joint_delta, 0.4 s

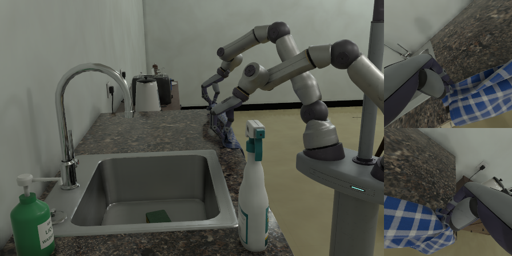R joints 72 5 93 19 31 -40, 162 -734 959, 0 2 -100, 66 -75 -1, 0, tips 15 35 136, 22 50 136, 6 51 137, -12 52 134. L joints -58 55 82 -47 33 57, 451 -295 959, 0 0 -100, -83 56 0, 0, tips 14 -40 137, 23 -55 138, 5 -57 139, -12 -54 134. Camera 1336 766 1387, -55 -78 -28, -81 58 -3

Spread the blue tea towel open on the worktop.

R413614362362502674500t505535485i499482490m500491494r500500499 L552608372344409602500t508460481i498523489m500515492r500501499
